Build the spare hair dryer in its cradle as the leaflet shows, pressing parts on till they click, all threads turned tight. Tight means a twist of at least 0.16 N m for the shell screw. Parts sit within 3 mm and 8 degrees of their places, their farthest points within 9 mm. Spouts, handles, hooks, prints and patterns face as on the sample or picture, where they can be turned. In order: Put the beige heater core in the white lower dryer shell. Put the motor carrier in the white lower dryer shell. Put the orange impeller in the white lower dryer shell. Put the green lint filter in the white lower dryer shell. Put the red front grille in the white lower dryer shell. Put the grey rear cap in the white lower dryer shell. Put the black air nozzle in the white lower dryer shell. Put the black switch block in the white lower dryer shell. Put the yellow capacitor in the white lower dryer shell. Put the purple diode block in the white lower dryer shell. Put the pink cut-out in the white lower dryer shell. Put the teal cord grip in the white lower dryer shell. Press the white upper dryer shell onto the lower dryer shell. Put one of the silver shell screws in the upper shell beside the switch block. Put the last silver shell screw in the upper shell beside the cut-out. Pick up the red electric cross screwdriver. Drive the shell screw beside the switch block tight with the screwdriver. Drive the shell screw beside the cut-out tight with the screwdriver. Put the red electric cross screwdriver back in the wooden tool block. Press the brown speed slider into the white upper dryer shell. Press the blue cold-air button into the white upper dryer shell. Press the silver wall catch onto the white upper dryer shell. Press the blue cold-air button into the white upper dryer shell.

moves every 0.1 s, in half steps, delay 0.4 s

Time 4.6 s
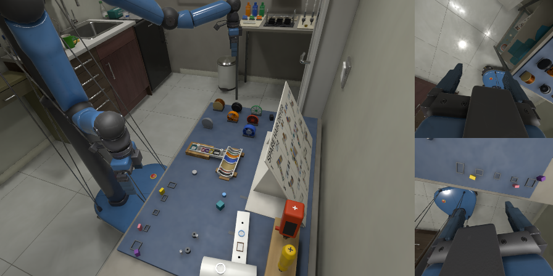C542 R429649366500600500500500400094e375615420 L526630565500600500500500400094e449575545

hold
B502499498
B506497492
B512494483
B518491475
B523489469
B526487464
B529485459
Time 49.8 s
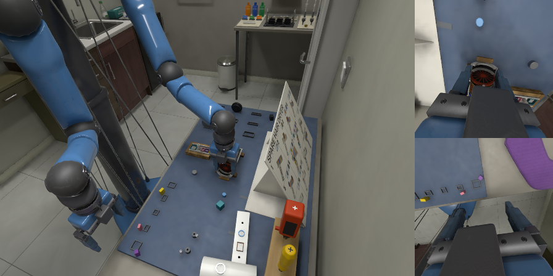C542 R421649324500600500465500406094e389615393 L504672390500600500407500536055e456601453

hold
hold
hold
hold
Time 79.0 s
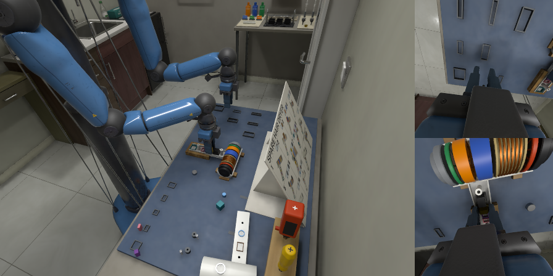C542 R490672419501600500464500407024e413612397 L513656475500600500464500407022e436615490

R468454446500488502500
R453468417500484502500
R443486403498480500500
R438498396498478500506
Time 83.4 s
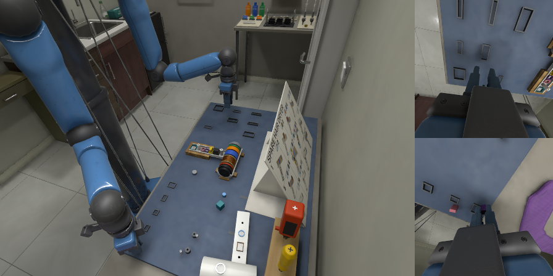C542 R435671322500600500530499405011e391615388 L513656475500600500464500407022e436615490

R554494602502520500500
R554492602501522498500
R554492602501522498500
R554492602502520500500
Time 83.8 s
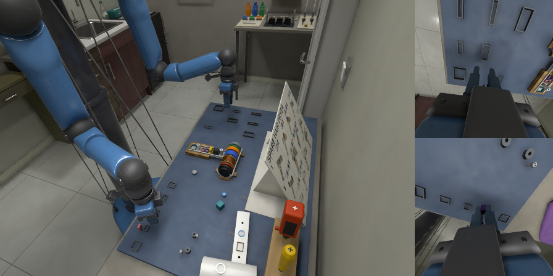C542 R446669344500600499517500401011e386615394 L513656476500600500464500407022e436615490

R554494602502520500500
R556494602502520500500
R556492602502520500500
R554492602502522500500
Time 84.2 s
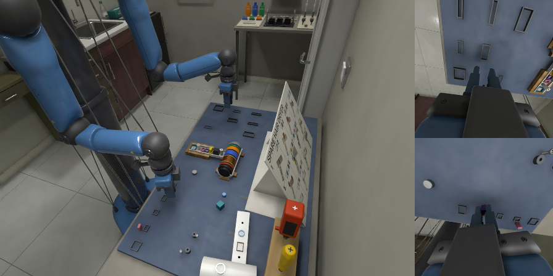C542 R458667366500600499501499400011e382615394 L513656475500600500464500407022e436615490

R554492602502522500500
R556492602502520500500
R554494602502518500500
R547502590502518500500
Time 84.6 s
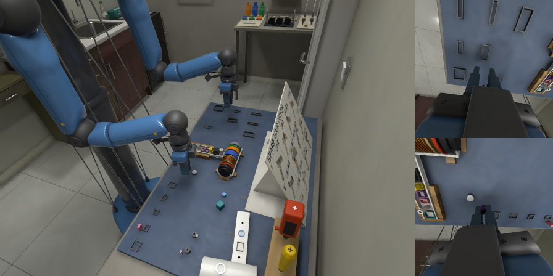C542 R469665389500600499486499401011e389615391 L513656475500600500464500407022e436615490

R541512574501516498500
R528520547501510498500
R514522523502506500500
R504514507
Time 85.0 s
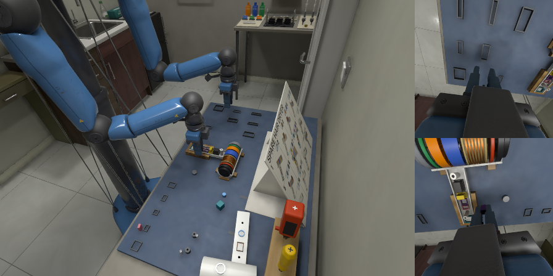C542 R481664411500600499471499404011e402614393 L513656475500600500464500407022e436615490

R500504502
hold
hold
hold
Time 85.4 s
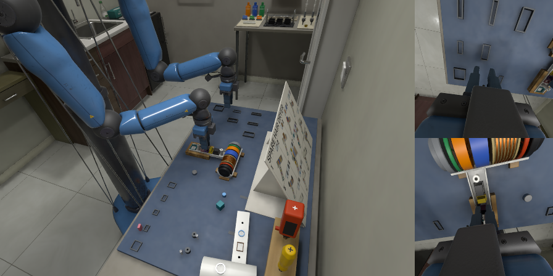C542 R486669420500600500464500407011e409613397 L513656476500600500464500407022e436615490

hold
hold
hold
hold
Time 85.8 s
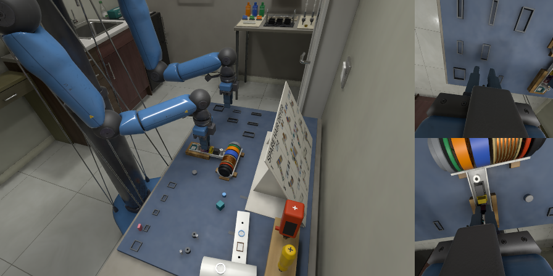C542 R486669420500600500464500407011e409613397 L513656475500600500464500407022e436615490

R500502500
R500506500
R500508500
R500510500
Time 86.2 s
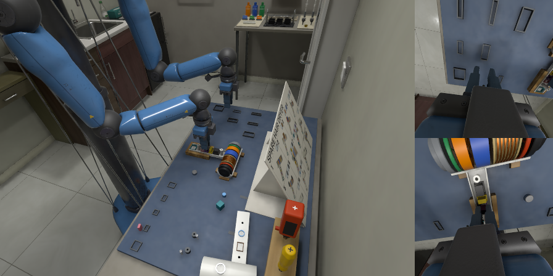C542 R486669420500600500464500407011e409613397 L513656475500600500464500407022e436615490

R500510500
R500508500
R500506500
hold
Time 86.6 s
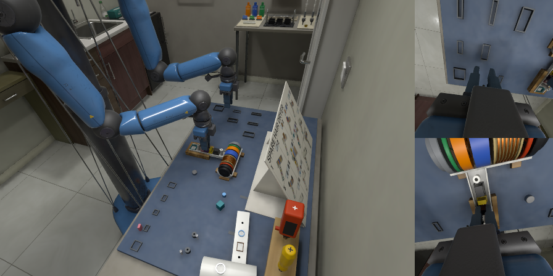C542 R486670420500600500464500407011e409613397 L513656475500600500464500407022e436615490

hold
R500500500500498500507
hold
hold
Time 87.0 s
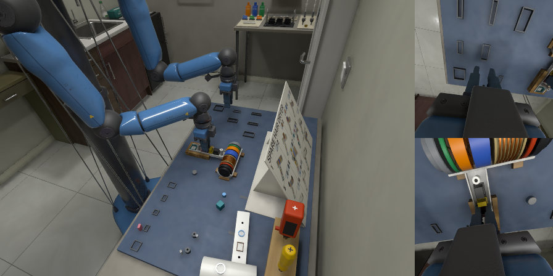C542 R486672420500600500464500407011e409613397 L513656475500600500464500407022e436615490

hold
R498488500
R498468499
R487454481
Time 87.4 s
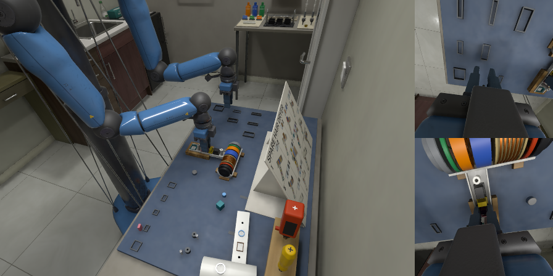C542 R486672420500600500465500406018e409613397 L513656475500600500464500407022e436615490

R467454450500496500500
R449466426500494500500
R439486410500494500500
R435498403498492500514
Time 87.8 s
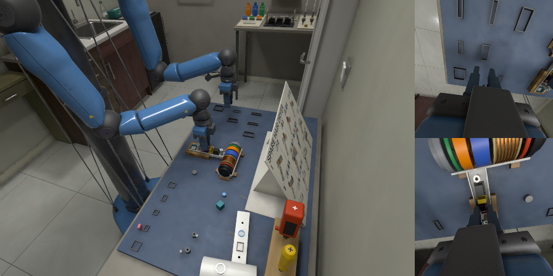C542 R485667420500600500465500406018e409613397 L513656475500600500464500407022e436615490

R433502403498492500500
R434504405498492500500
R436504405499492502500
R435504403498492500500
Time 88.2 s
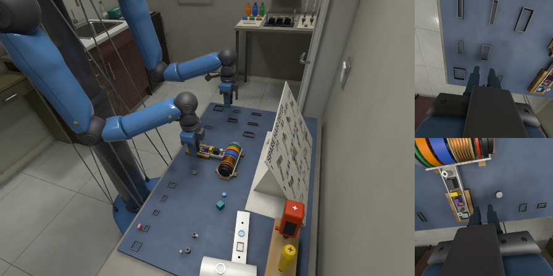C542 R474661403501600500469501405018e397615392 L513656475500600500464500407022e436615490

R435504403498492500500
R433504403498492500500
R433504401498492500500
R435504403498494500500
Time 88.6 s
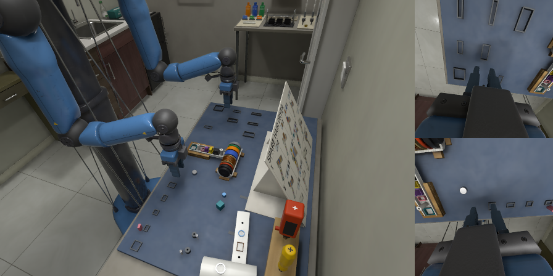C542 R460662381500600501475501403032e382615391 L513656475500600500464500407022e436615490

R435504403498494500500
R439510410499492502500
R448518420499492502500
R461522440
